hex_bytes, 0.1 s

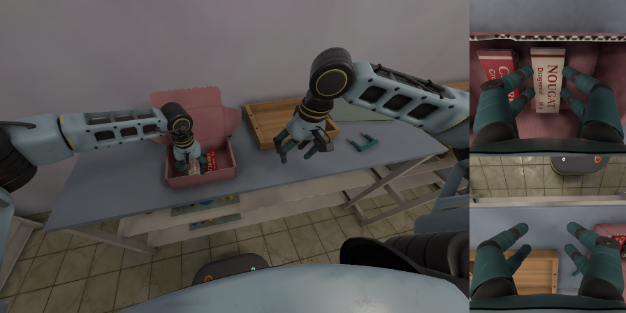R 169 351 284, 0 100 0, -98 0 -20, 52, tips 18 -34 131, 19 34 131, -19 34 131, -19 -34 131. L -153 484 325, 0 100 0, -98 0 -21, 37, tips 19 26 131, 19 -26 131, -19 -26 131, -19 26 131. Base. Camera 512, 0 79 61, 100 0 0

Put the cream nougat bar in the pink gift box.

8008008008008008009D28007DA80080081A80080081A8008007E6800800800800800800800CDA80084080D80078D81A80078D81A80087381A800800800
